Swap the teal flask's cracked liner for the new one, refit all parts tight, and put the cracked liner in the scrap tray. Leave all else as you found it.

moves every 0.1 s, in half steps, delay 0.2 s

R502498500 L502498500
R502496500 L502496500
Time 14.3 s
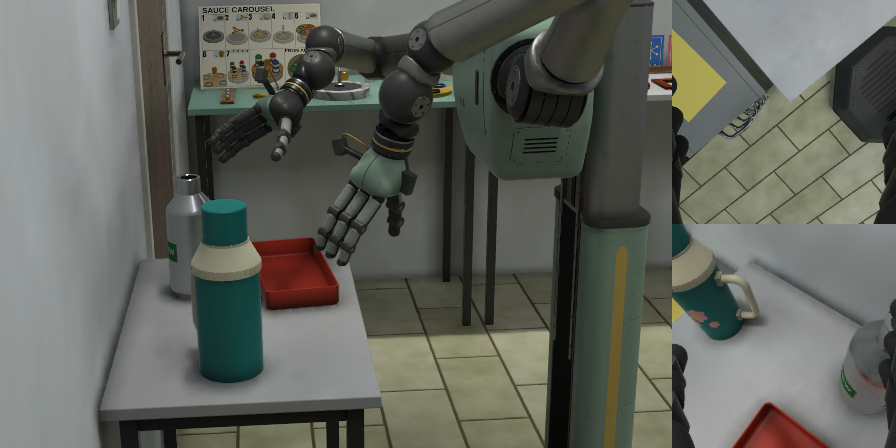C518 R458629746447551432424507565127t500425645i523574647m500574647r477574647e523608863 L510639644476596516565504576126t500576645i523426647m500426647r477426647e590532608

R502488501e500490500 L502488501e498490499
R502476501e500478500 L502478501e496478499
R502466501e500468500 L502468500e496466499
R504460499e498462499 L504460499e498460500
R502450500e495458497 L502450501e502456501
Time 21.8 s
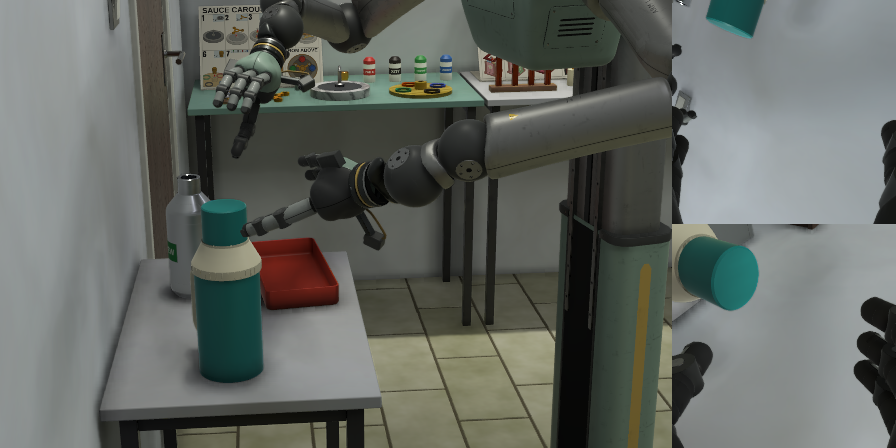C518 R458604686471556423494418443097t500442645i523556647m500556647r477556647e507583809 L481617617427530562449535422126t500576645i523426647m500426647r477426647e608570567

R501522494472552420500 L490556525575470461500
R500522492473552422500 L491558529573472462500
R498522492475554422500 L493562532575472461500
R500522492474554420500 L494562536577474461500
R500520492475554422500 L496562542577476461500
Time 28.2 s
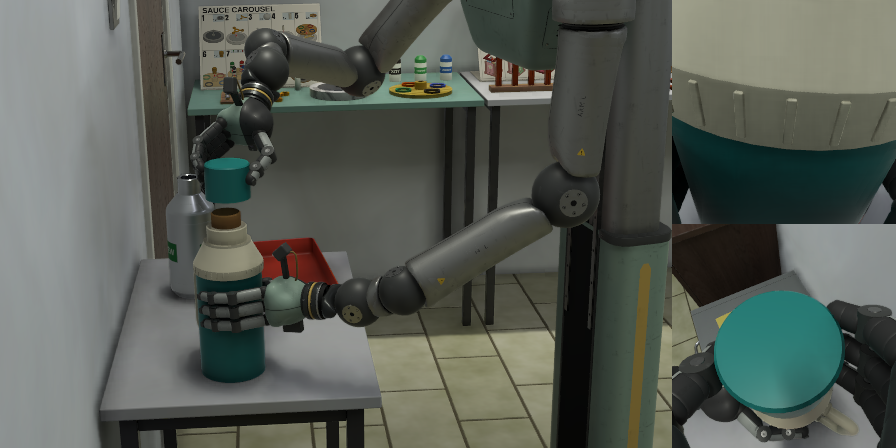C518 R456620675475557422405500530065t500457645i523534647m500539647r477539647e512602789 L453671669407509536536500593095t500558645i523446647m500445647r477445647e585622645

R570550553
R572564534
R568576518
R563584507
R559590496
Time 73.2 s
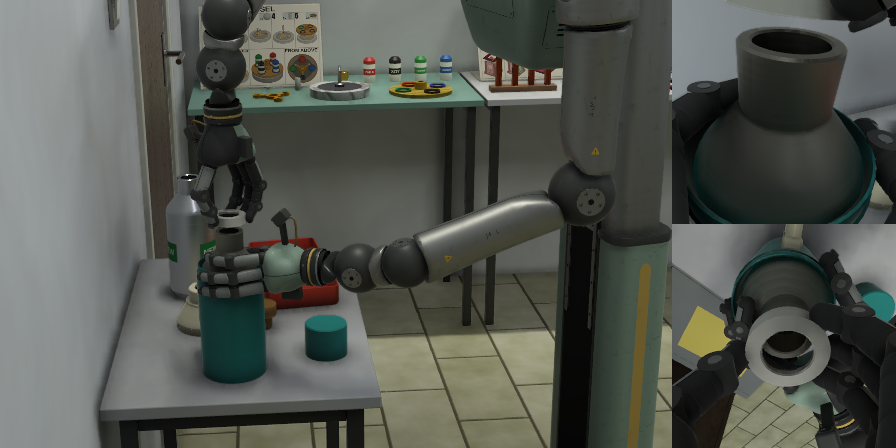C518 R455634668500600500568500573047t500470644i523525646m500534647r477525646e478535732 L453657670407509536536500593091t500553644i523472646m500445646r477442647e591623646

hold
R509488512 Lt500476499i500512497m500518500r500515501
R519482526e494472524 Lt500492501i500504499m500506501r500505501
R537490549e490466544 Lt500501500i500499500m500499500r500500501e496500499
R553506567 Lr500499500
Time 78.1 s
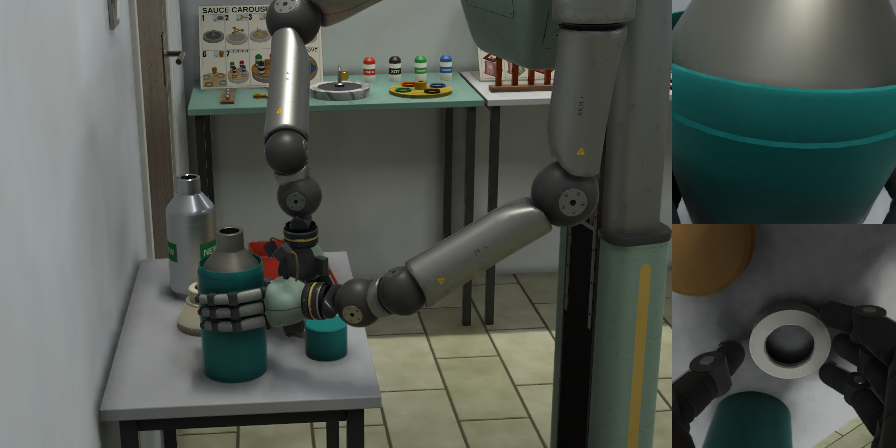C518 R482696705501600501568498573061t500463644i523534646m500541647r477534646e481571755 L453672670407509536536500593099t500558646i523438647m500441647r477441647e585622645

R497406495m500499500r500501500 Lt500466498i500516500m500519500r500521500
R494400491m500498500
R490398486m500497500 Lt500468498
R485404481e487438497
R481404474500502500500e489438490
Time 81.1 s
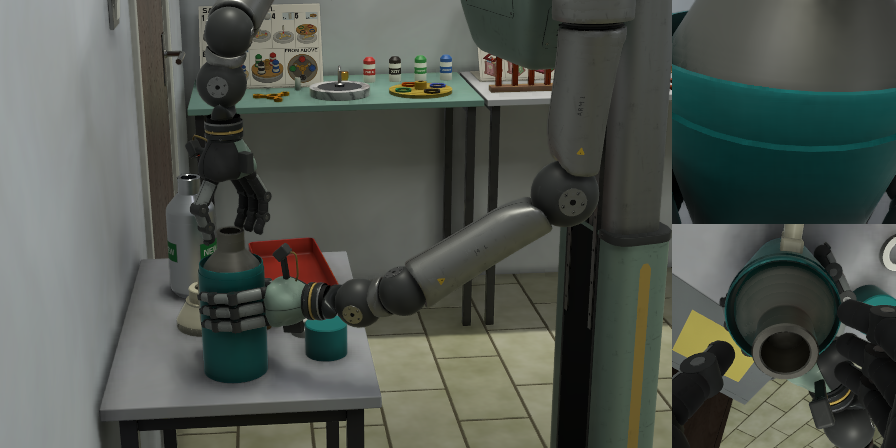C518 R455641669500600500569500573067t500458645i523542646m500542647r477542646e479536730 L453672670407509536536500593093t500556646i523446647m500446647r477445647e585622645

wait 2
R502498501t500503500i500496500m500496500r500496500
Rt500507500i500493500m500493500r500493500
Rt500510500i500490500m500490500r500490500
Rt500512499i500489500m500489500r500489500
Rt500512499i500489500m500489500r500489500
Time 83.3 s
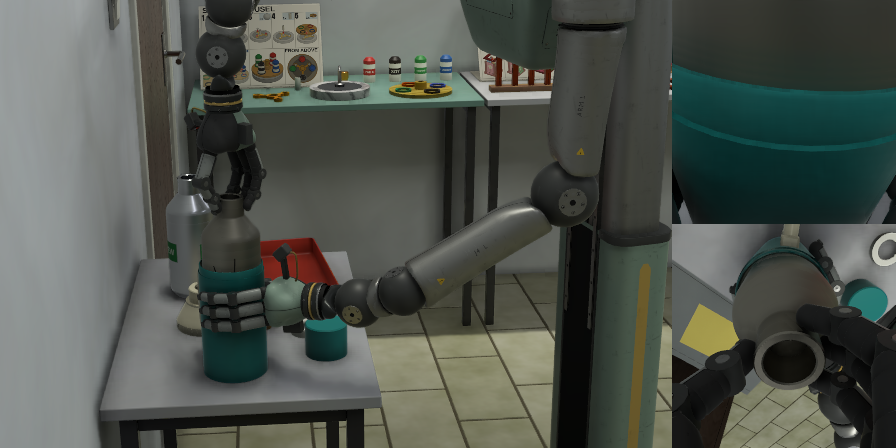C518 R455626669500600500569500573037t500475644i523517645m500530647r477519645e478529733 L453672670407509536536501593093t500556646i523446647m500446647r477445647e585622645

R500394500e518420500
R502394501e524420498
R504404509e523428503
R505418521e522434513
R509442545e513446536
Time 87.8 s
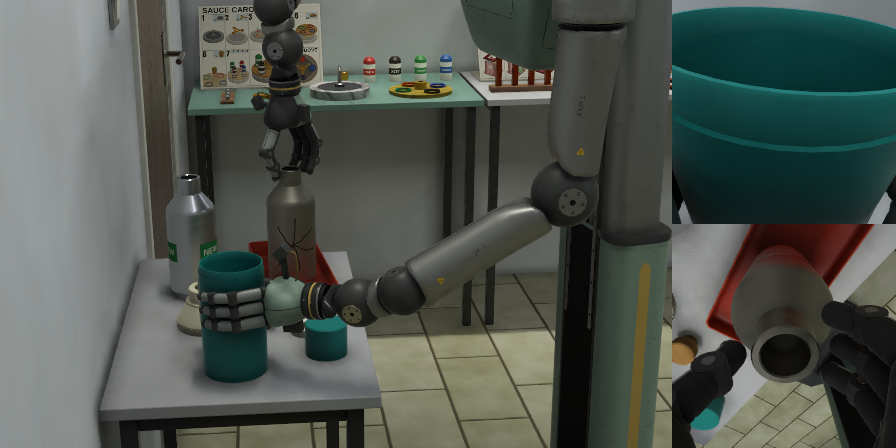C518 R476642764502600503569497572059t500464644i523535646m500539647r477536646e498534820 L453672670407509536536500593093t500556645i523446647m500446647r477445647e585623645

R456464488498502500500m500499500
R428472483m500498500
R413482480m500498500e463482458
R406488477500502502500e459484448
R404490476499502502500e460494446
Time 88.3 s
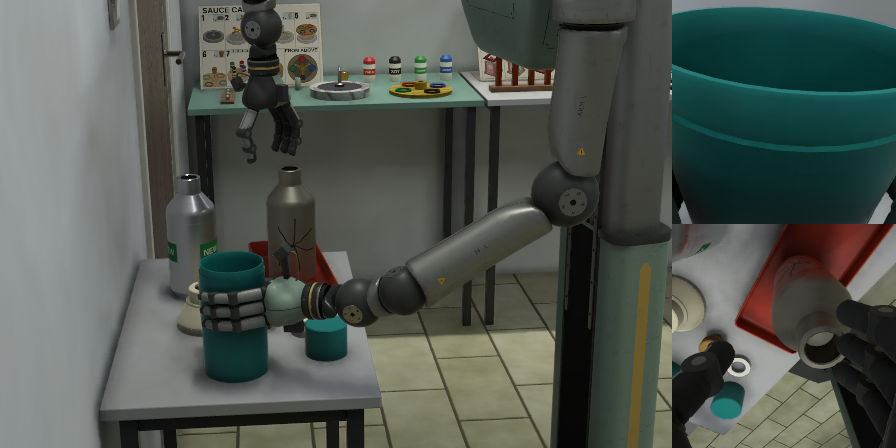C518 R464633761502600501570498572068t500458645i523541646m500542646r477541647e496530818 L453672670407509536536500593093t500556645i523446647m500446647r477445646e585622645

R404492478e462496443
R409494481499502502500
R417496481
R439498484
R460498489
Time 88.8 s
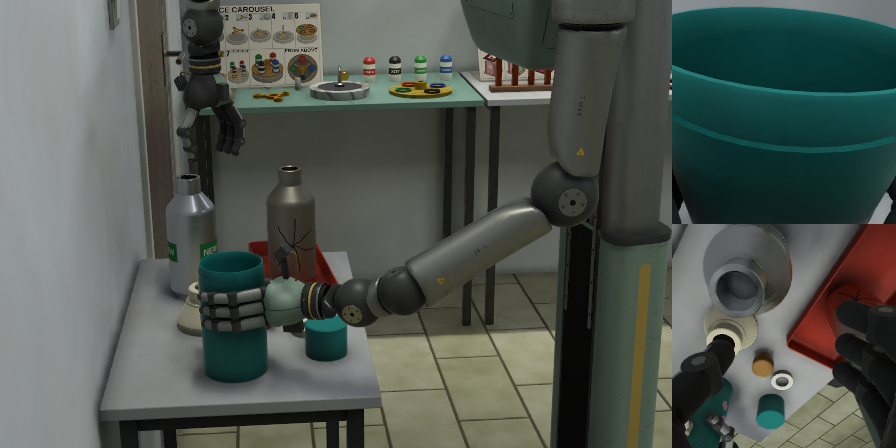C518 R437631756501600500571499570067t500457645i523541646m500542646r477541647e486528803 L453672670407509536536500593093t500556645i523446647m500446647r477445646e585622645

R483498496
hold
hold
hold
hold
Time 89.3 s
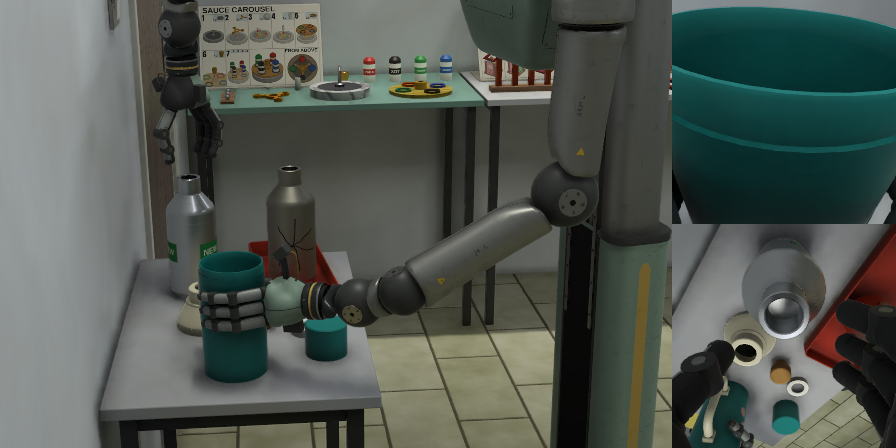C518 R429631754501600500571499570067t500457645i523541646m500542646r477541647e482529795 L453672670407509536536500593093t500556645i523446647m500446647r477445646e585622645

hold
R503498497
R503496495
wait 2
R504498499
hold
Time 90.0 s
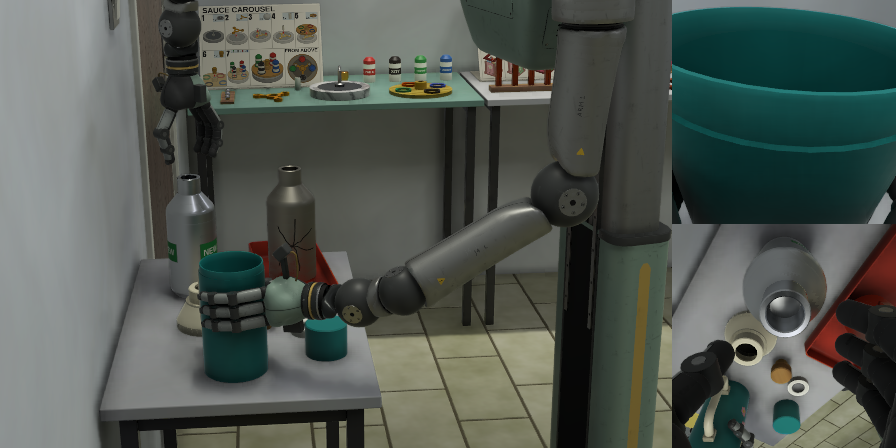C518 R429631754501600500571500570067t500457645i523541646m500542646r477541647e482529795 L453672670407509536536500593093t500556645i523446647m500446647r477445646e585622645

R502506500
R500520502
R501536504
R501550504
R500552502
R502542500
R504526499
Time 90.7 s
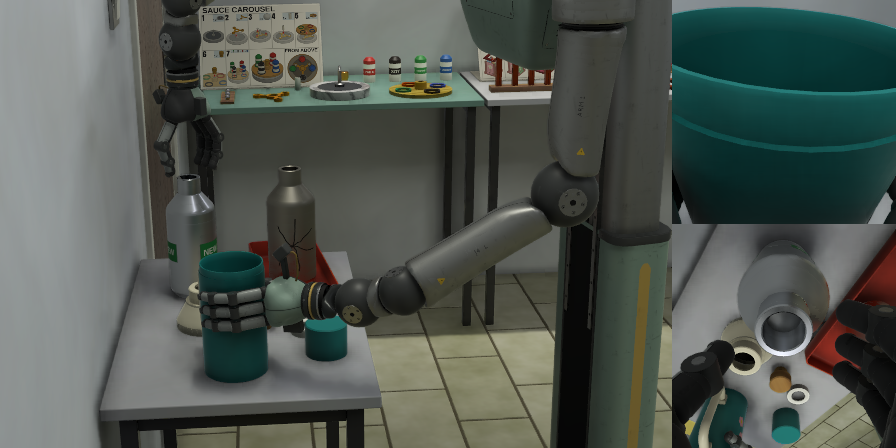C518 R429639755501600500571499570067t500457645i523541646m500542646r477541647e481533794 L453672670407509536536500593093t500556645i523446647m500446647r477445646e585622645

R504508499
hold
hold
hold
Rt500503500i500496501m500496500r500497500
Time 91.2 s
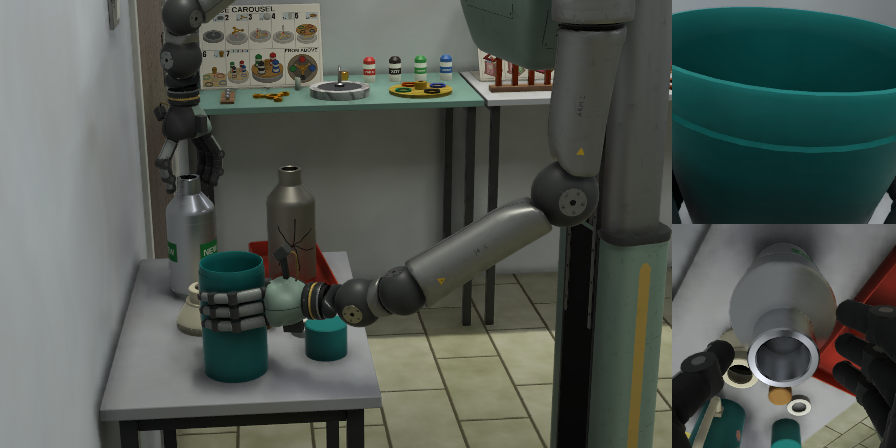C518 R429645755501600500571499570067t500457645i523541646m500542646r477541647e480537793 L453672670407509536536500593093t500556645i523446647m500446647r477445646e585622645

Rt500507500i500493501m500493500r500493500
R502498500t500510500i500490500m500490500r500490500
Rt500512500i500489500m500489500r500489500
Rt500512500i500488500m500489500r500488500
Rt500512500i500488500m500488500r500488500
Rt500506500i500488500m500492500r500488500
Rt500507498i500498499m500496499r500498499
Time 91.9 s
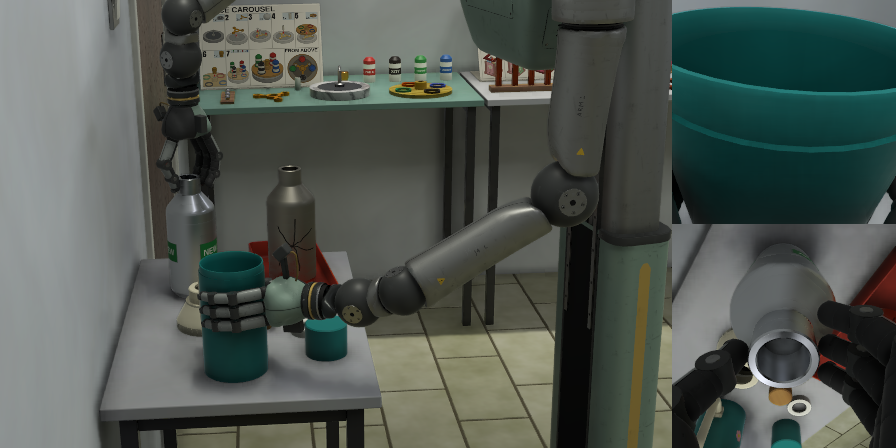C518 R429645755501600500571499570043t500469645i523528647m500529647r477528647e480537793 L453672670407509536536500593093t500556645i523446647m500446647r477445646e585622645

Rt500518493i500495497m500490496r500496497
Rt500529488i500491496m500484495r500491496
R502488500t500531486i500488496m500479494r500489496
R501470498t500530487i500487496m500476493r500488496
R501444496m500474492
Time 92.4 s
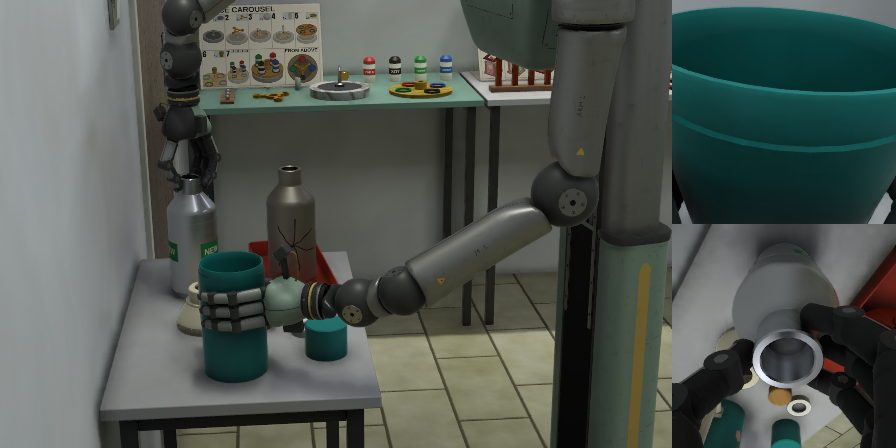C518 R429645755501600500571499570038t500474644i523519645m500530647r477519645e480537793 L453672670407509536536500593093t500556645i523446647m500446647r477445646e585622645

R504418493
R511400477i500487495e505446503
R516400457
R522408437
R527420424502498500500e490454459
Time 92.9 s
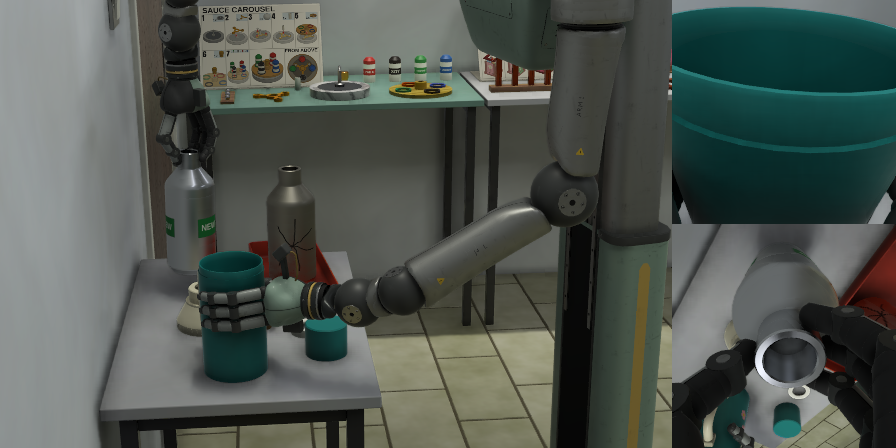C518 R429630753500600500571500570037t500476644i523519645m500530647r477518645e482528795 L453672670407509536536500593093t500556645i523446647m500446647r477445646e585623645

R527428417e489450447
R531436414e492446440
R532442410500498498500e492452434
R531444408e494458432
R535450405e498456424
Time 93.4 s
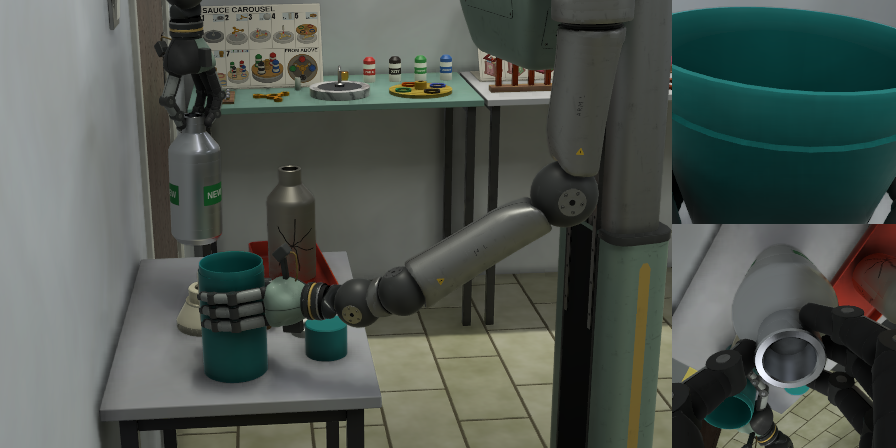C518 R435610733500600501570499571037t500476644i523519645m500530647r477518645e480515785 L453672670407509536536500593093t500556645i523446647m500446647r477445646e585622645

R535452405e500462422
R535456405502500500500e500476422
R534460403e504474417
R534464401500498498500e513466410
R535466399
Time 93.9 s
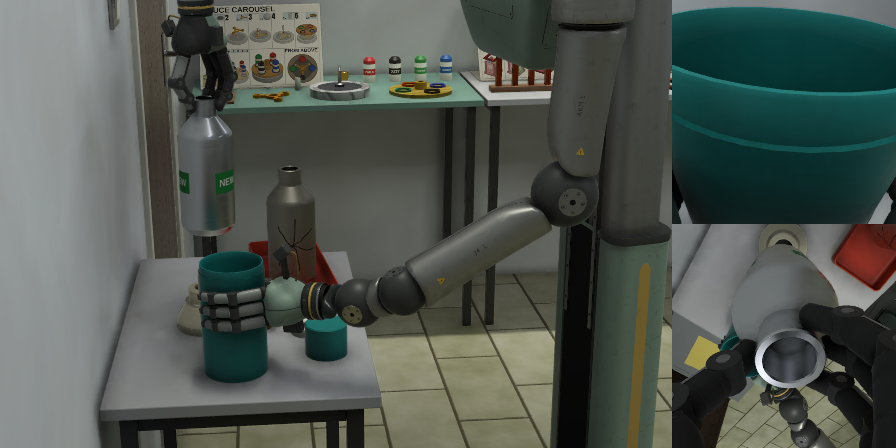C518 R443597708501600502570498572037t500476644i523519645m500530647r477518645e480504767 L453672670407509536536500593093t500556645i523446647m500446647r477445646e585622645

R535472399
R536482401500500500500
R534494410500498500500
R529508425
R519520450
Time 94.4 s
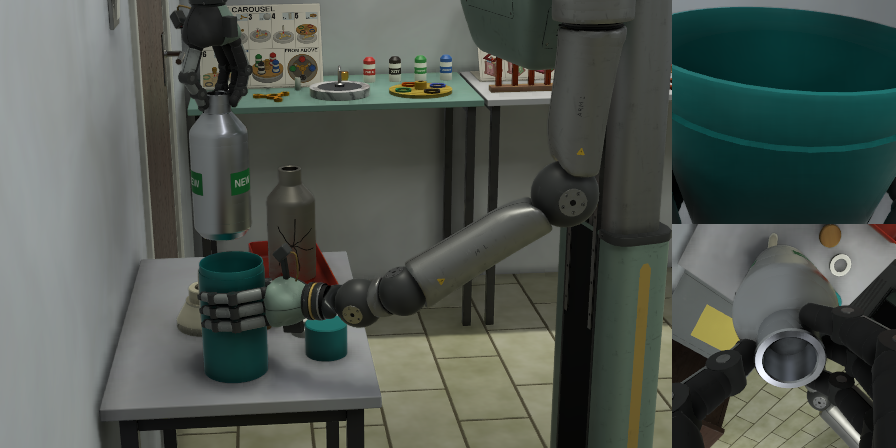C518 R452590680502600502569497572037t500476644i523519645m500530647r477518645e483500743 L453672670407509536536500593093t500556645i523446647m500446647r477445646e585622645

R509528479
R504530499
R503528505
R503518503
R502504501
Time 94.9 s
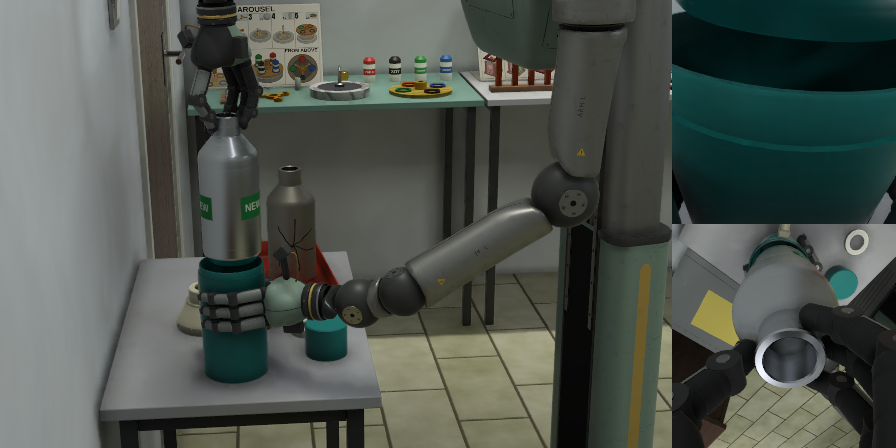C518 R455597668502600502569497573037t500476644i523519645m500530647r477518645e484505732 L453672670407509536536500593093t500556645i523446647m500446647r477445646e585622645

hold
hold
R503494503
hold
hold
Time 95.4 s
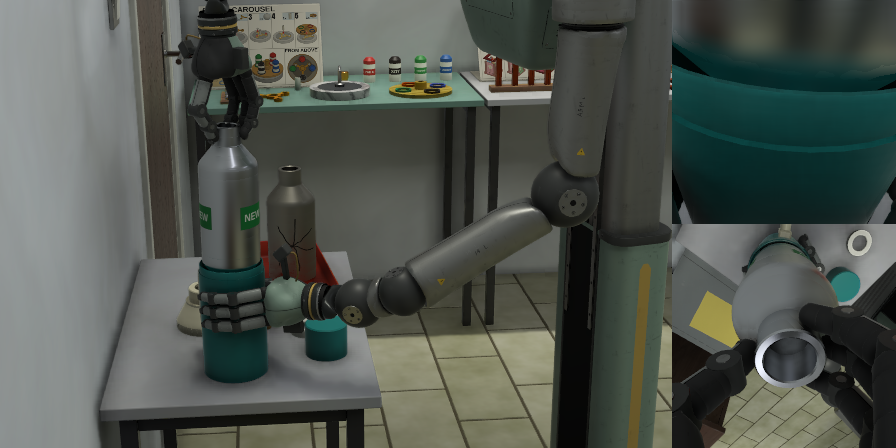C518 R455600668502600502569497573037t500476644i523519645m500530647r477518645e483507732 L453672670407509536536500593093t500556645i523446647m500446647r477445646e585622645

R503494505t500528488m500473491
hold
R503496503
hold
hold
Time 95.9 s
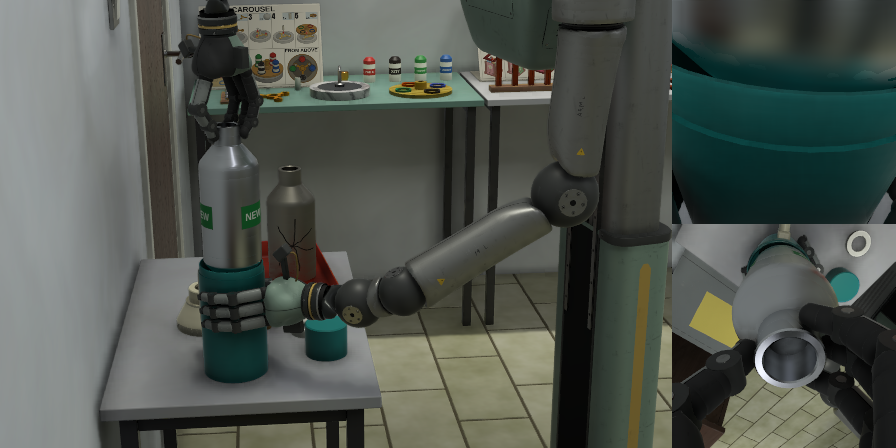C518 R455600669502600502569497573037t500476644i523518645m500530647r477518645e483506732 L453672670407509536536500593093t500556645i523446647m500446647r477445646e585622645

R503510503
R503530503
R502556501
R502576501
R502590501
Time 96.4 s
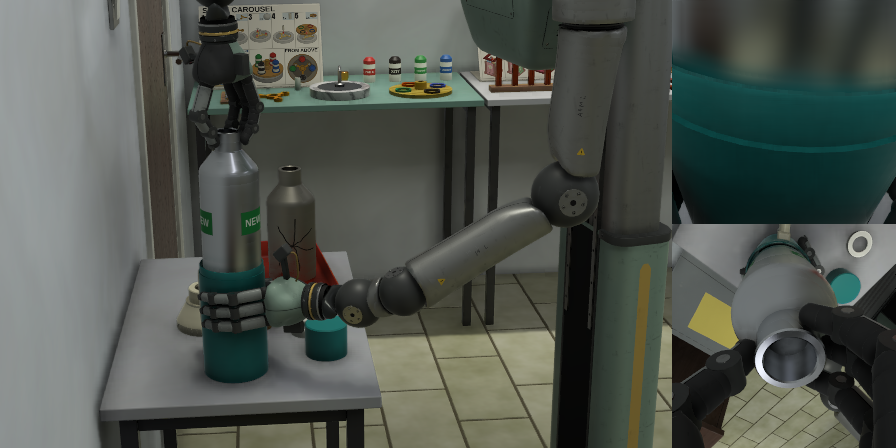C518 R455604669502600502569497573037t500476644i523518645m500530647r477518645e482509732 L453672670407509536536500593093t500556645i523446647m500446647r477445646e585622645

R502590501
R505592503e497558480
R505586503e501554479
R505572503
R505554503
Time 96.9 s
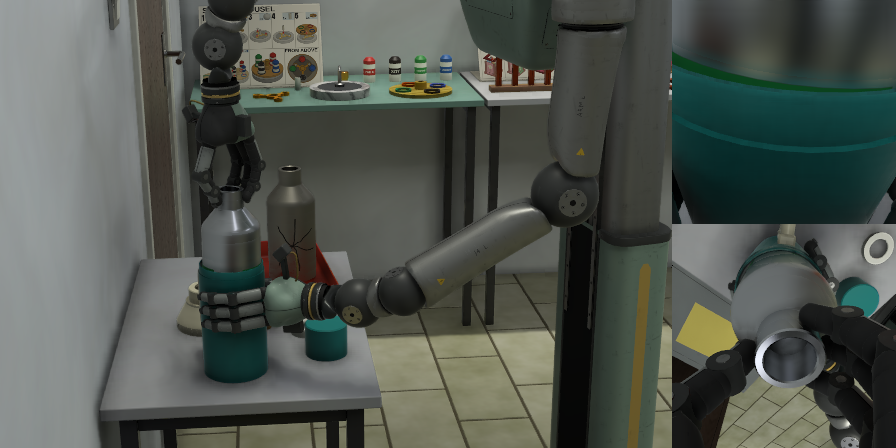C518 R455629669502600502569497573037t500475644i523518645m500530647r477518645e480524729 L453672670407509536536500593093t500556645i523446647m500446647r477445646e585622645

R505536503
R503522505
R505508505
Lr500518500
hold
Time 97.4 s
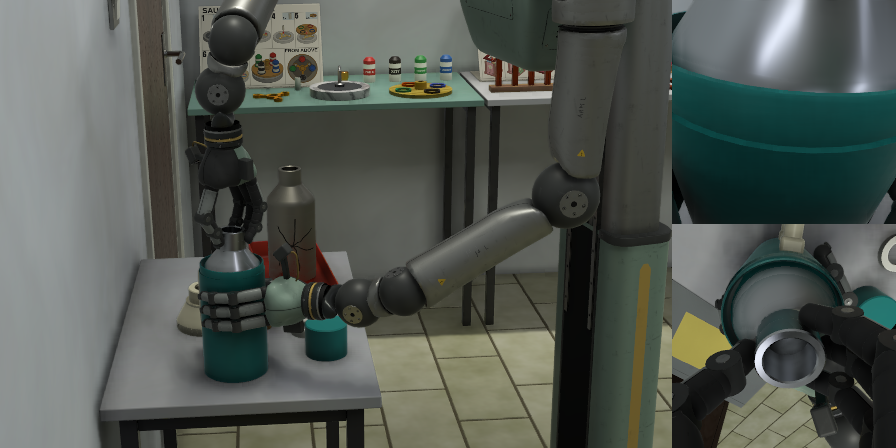C518 R455643668502600502569498573037t500475644i523518645m500530647r477518645e480533726 L453672670407509536536501593093t500556645i523447647m500446647r477446646e585623645

hold
R503504505t500515496i500494498m500486497r500495499
Rt500501500i500500501m500500501r500500501
R505502505t500499500i500501500m500501500r500501500
R505502505
Ri500501500m500501500r500501500
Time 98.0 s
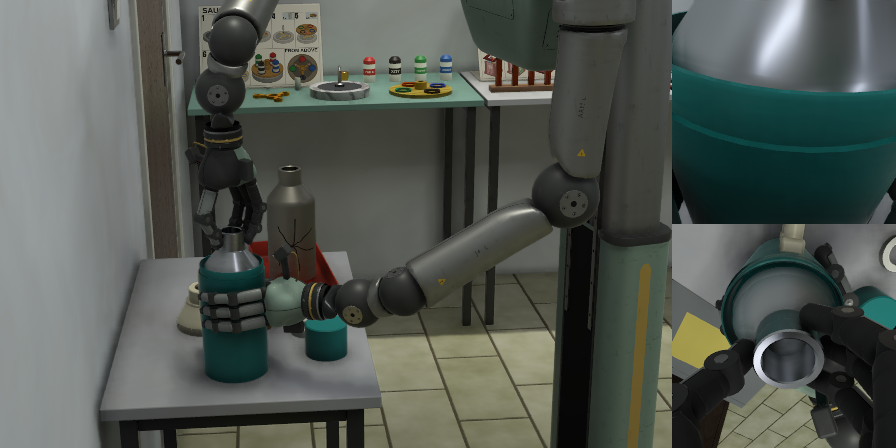C518 R455643668502600502569498573041t500473645i523519646m500531647r477518645e480533726 L453672670407509536536500593093t500556645i523447647m500446647r477445646e585623645

Rt500500499i500502500m500501500r500502500
R505498505t500496500i500506500m500505500r500507500
R505494505t500491500i500516501m500508500r500516501
R503480503t500487500i500517501m500510499r500518501
R500464502t500483500i500515501m500511500r500516501
R498458509t500485500i500512501m500511500r500513501
R495464520t500491500i500510500m500509500r500510500
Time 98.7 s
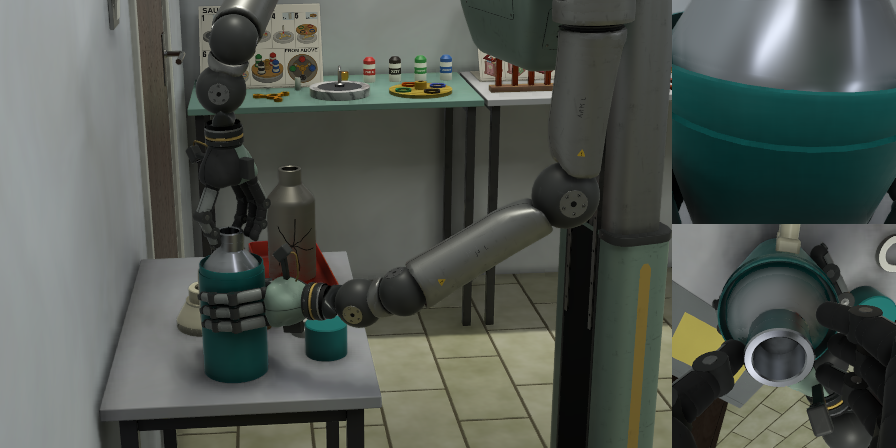C518 R455642669502600502569497573057t500464645i523532646m500538647r477532646e480532726 L453672670407509536536500593093t500556645i523447647m500446647r477445646e585623645

R491476549t500497500m500504500r500506500
R494488578
R509506595m500499500
R525522597498500500500m500498499
R541538585m500497499e487506575
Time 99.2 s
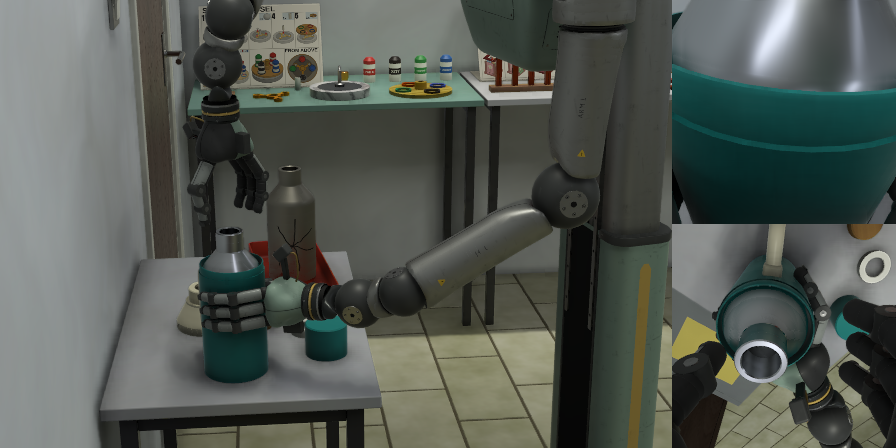C518 R454634678502600502569497573080t500452645i523545647m500549647r477545647e477526737 L453672670407509536536500593093t500556645i523447647m500446647r477445646e585623645

R550552572m500498500
R559564558
R562572545500500500500e493556539
R559576531e499570529
R557584523499500502500e503586520
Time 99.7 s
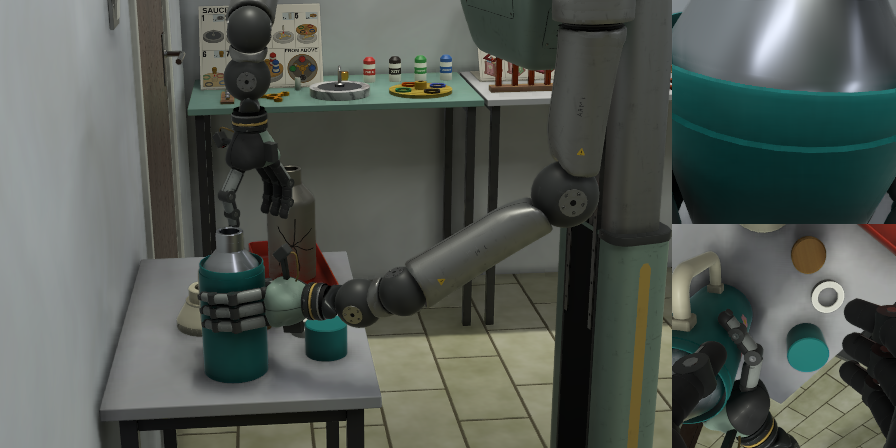C518 R465646700501600501568498573077t500452645i523546647m500546647r477546647e474529756 L453672670407509536536500593092t500556645i523447647m500446647r477445646e585622645

R553590514e507590513
R547592507
R536590504
R526584498498500500500
R516564496
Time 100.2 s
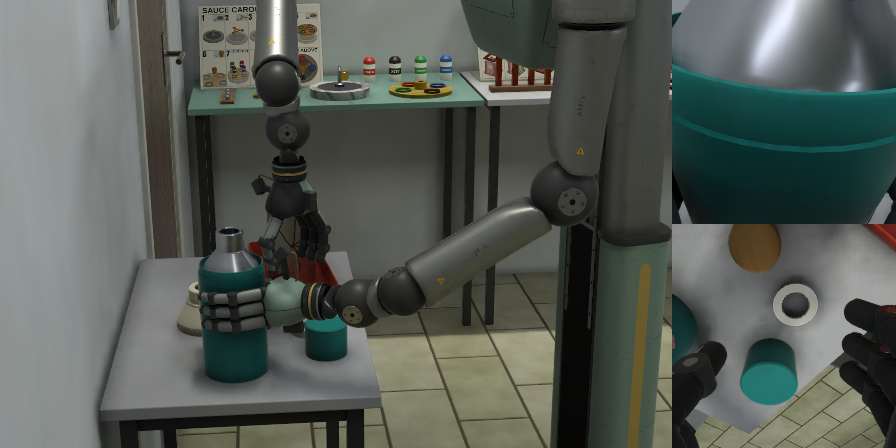C518 R479670706500600501568499573077t500452645i523546647m500546647r477546647e475551761 L453672670407509536536500593092t500556645i523447647m500446647r477445646e585622645

R508542500
R504520501e506522501
Re504512507
hold
hold
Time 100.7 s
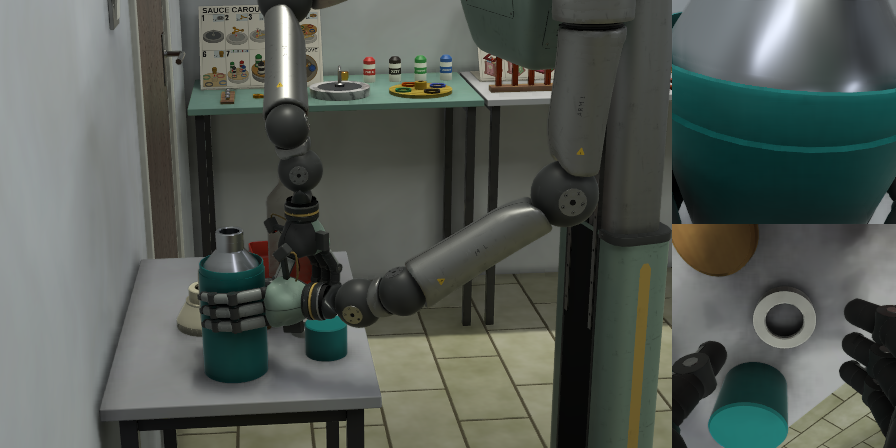C518 R483686705500600500568500573077t500452645i523546647m500546647r477546647e478562758 L453672670407509536536500593092t500556645i523447647m500446647r477445646e585622645

hold
hold
R501498498
R501498496
hold
hold
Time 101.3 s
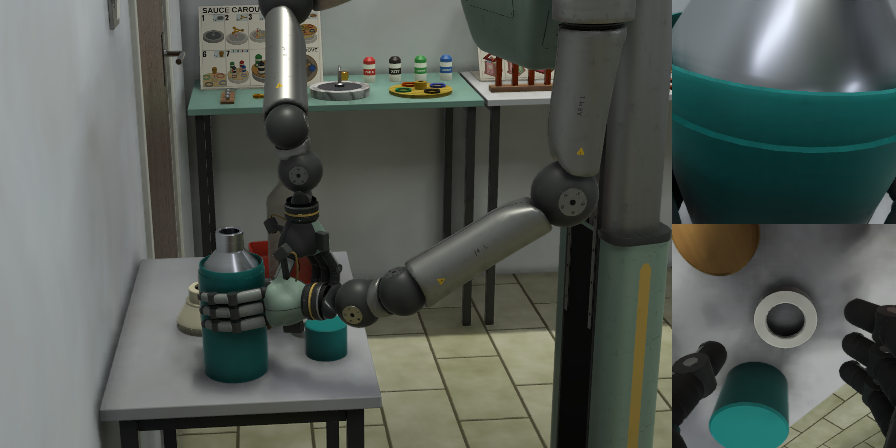C518 R483686705500600500568500573077t500452645i523546647m500546647r477546647e478563758 L453672670407509536536500593092t500556645i523447647m500446647r477445646e585622645

hold
R504510501
R504524501
R503540503
R502546501e515538494
R504542501e516540498
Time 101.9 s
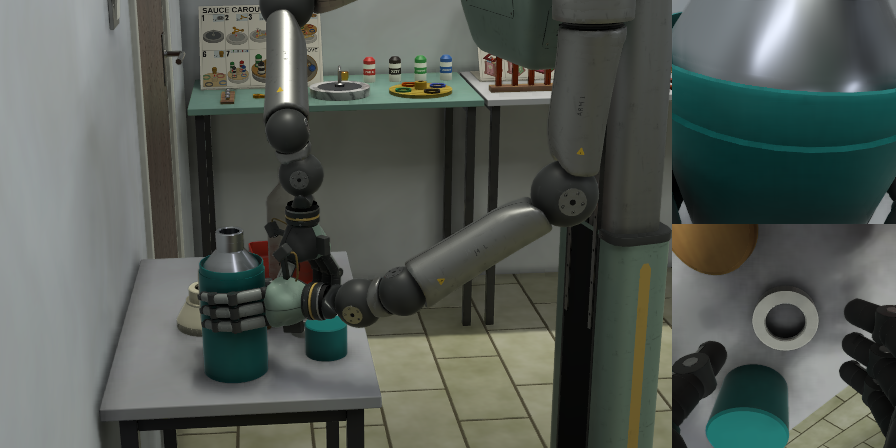C518 R483689705500600500568500573077t500452645i523546647m500546647r477546647e479565757 L453672670407509536536500593092t500556645i523447647m500446647r477445646e585622645

R502528501e515532501
R502514500
hold
R502498500
hold
